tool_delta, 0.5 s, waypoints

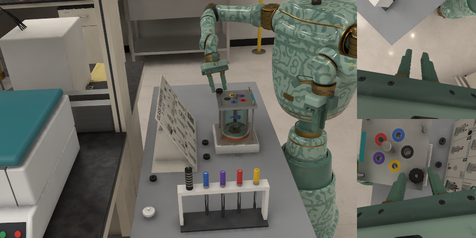R 135 732 1522, 17 86 -47, -94 0 -33, 43. L 399 640 1021, 1 100 -1, 78 0 63, 20. Base. Camera 982, -3 50 87, 100 6 0

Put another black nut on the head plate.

R505502476499497502501 L500500500 B500500500
